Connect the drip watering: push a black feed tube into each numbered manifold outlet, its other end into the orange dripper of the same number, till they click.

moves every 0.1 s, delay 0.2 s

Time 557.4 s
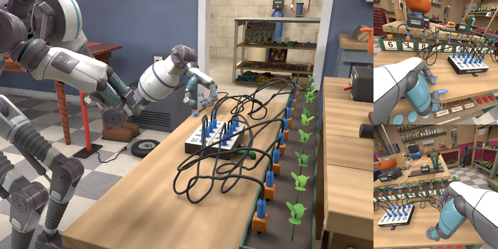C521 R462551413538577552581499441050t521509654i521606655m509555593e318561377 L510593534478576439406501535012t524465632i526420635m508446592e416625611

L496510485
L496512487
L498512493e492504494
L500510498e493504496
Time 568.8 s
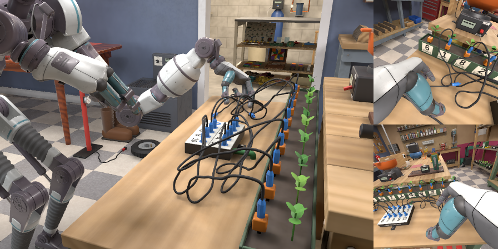C521 R462551413538577552581499441050t521509654i521606655m509555593e318561377 L548591539499575433405477476050t521491653i522394654m509446593e436617592

L492502504
L487502509i499500500
L484502513
L482501517
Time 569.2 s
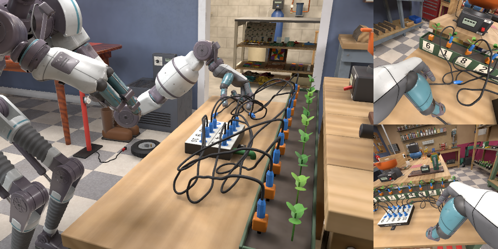C521 R462551413538577552581499441050t521509654i521606655m509555593e318561377 L546592540499575433405478476050t521491653i522394655m509446593e433618593

L482501518
L485501515
L489501510i499500500
L496498504
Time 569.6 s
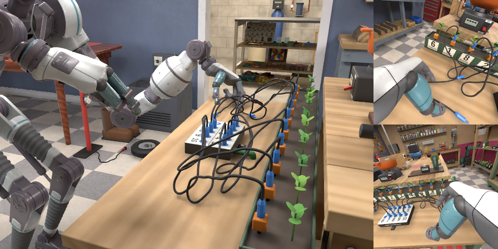C521 R462551413538576552581499441050t521509654i521606655m509555593e318561377 L539592547500575433405478476050t521490653i522394655m509446593e428621597

L501495499
L502489498
L501483499
L500477500
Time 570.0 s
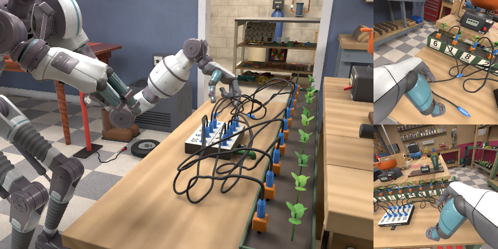C521 R462551413538577552581499441050t521509654i521606655m509555593e318561377 L537591549499575433405478476050t521490653i521394655m509446593e427622599

L500476500
L500484500
hold
hold
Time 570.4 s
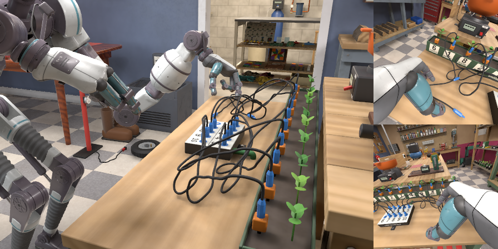C521 R462551413538577552581499441050t521509654i521606655m509555593e318561377 L537583549499575433405478476050t521490653i521394655m509446593e433618598

hold
L507494495t501497499i501504497
L514491490500500499500t501494494i501507492
L520500485501502495500t502490487i502509487
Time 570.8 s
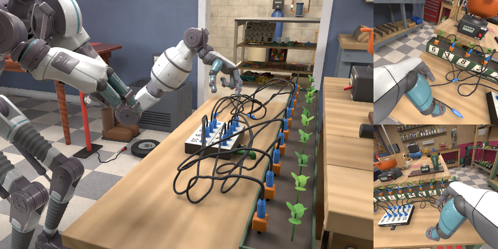C521 R462551413538577552581499441050t521509654i521606655m509555593e318561377 L537581549499575433406477476050t521490653i521394654m509446593e434618598

L521515483502504490500t502489482i503508484
L518523486502505486500t502492486i503508489
L513525490502505485500t501493493i502509495
L508526494502503489500t500495498i500503499
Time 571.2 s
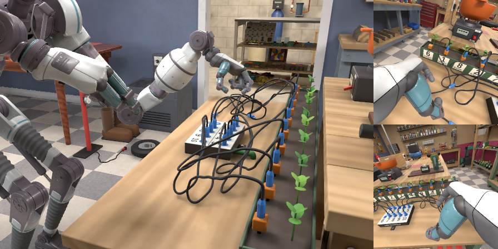C521 R462551413538577552581499441050t521509654i521606655m509555593e318561377 L545583543503576435403487480030t524477637i524407637m509446593e436616596

L505525497501501494500t499496500i500504500
L502516499500501497500t500496501i500501500
Lt500500499i501506499m500500499
Lt500501500i500501500m500499500
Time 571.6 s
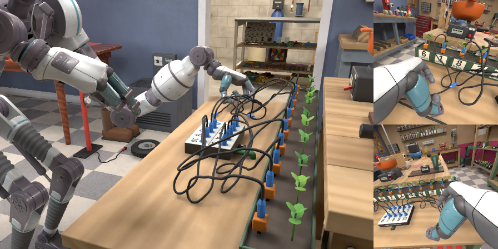C521 R462551413538577552581499441050t521509654i521606655m509555593e318561377 L549593540510577437401500484021t524471633i525414635m509446593e429621598

L500500500t500498499i500501500
L500501498i500503499
L502505492t500499500i500501500
L503508486500499500500t500499500m500501500
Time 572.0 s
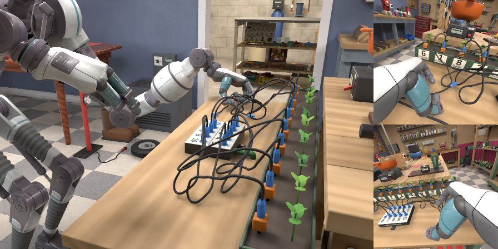C521 R462551413538577552581499441050t521509654i521606655m509555593e318561377 L549594540511576436401501485018t524469633i525416635m509445593e428621598

L503510487i500498501
L501511492t500499500
L500510498
L500508500
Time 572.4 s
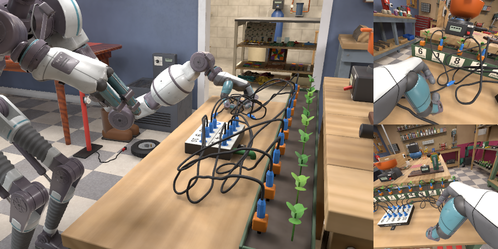C521 R462551413538577552581499441050t521509654i521606655m509555593e318561377 L550597535511577437401501484016t524468633i526417635m509446593e427622595

hold
hold
hold
Lt499497501i500504500
Lt499495501i500505500
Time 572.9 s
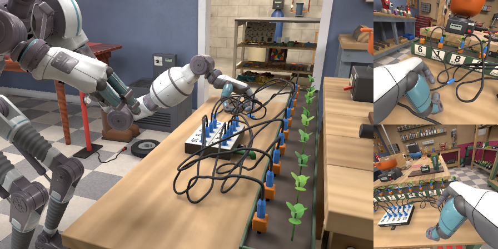C521 R462551413538577552581499441050t521509654i521606655m509555593e318561377 L550600535511576436401501484016t525467633i526416635m509446593e426623595

Li500505500
Lt499497500i501505500
Li501505500
Lt499498500i501505500
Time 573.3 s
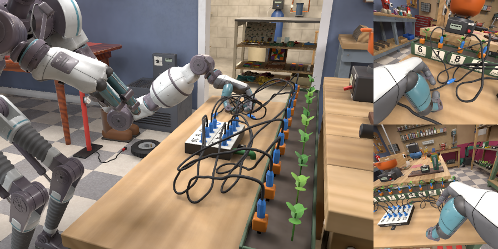C521 R462551413538577552581499441050t521509654i521606655m509555593e318561377 L550599535511576436401501484009t525463634i526421635m509446593e426623595

Lt499498500i500505500
Lt499497500i500505500
Lt499496500i501505500
Lt499495500i501505500
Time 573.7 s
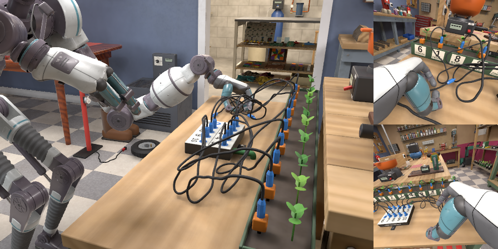C521 R462551413538577552581499441050t521509654i521606655m509555593e318561377 L550600535511576437401501484004t525462633i527428636m509446593e426623595

Lt499495500i501505500
Lt499496500i500503500
Lt499496500i500504499
Lt499496500i501504499
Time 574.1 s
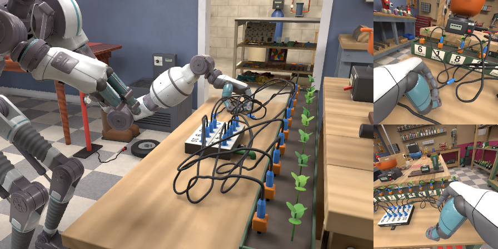C521 R462551413538577552581499441050t521509654i521606655m509555593e318561377 L550600535511576437401501484000t525457633i528434636m509446593e426623595

Lt499495500i501503499
Lt499495500
Lt499498499i500501499
Lt499496497i500505497m500500499
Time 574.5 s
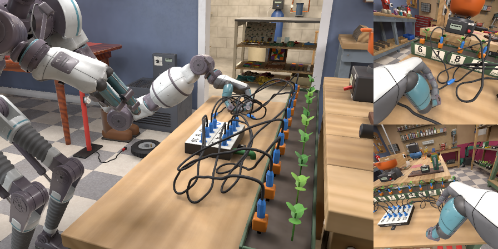C521 R462551413538577552581499441050t521509654i521606655m509555593e318561377 L550600535511576437401501484000t526454634i529436636m509446593e426623595

Lt499492495i501509494m500500496
L498499506500502500500t500488494i502512493
L495494518500507500500m500500496
L493492528500511500500m500500496
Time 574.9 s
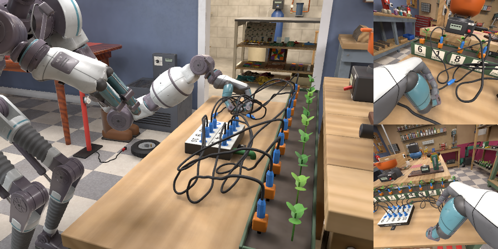C521 R462551413538577552581499441050t521509654i521606655m509555593e318561377 L550600535511576436401501484000t525453633i528436636m509446590e426623595

L492495531500513500500t500489494i501510493m500500496
L493500528500512501500t500488494i501511493m500500496
L495502521499509501500m500500496
L498502515499506500500t501490494i502510493m500500496
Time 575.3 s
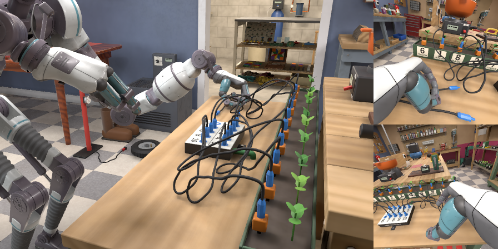C521 R462551413538576552581499441050t521509654i521606655m509555593e318561377 L547598547501577436400501499000t525453634i528436636m509446585e427621605

L498503512500504500500t501491495i502509494m500500496
L499502510t500494497i501506496m500499497
L499501505500501500500i499505497
Lm500499499
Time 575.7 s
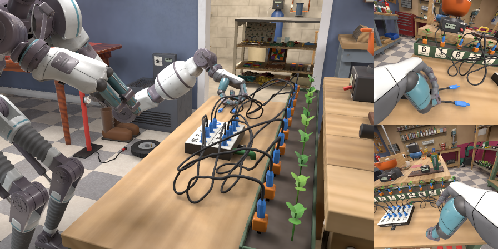C521 R462551413538576552581499441050t521509654i521606655m509555593e318561377 L545599553496577436400501508000t525453634i530437635m509446580e427619612

hold
L500500500
hold
hold
Lt501498501i500502501m500500502
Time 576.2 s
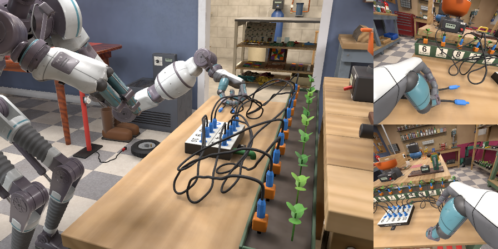C521 R462551413538577552581499441050t521509654i521606655m509555593e318561377 L545599554496576436400501508000t524453634i529437636m509445578e427619613

L500498500t499512512i496485512m500501507
L500495500t501531518i494464518m500499509
L500492500t498535515i494460514m500500511
L500492499t494532508i496467507
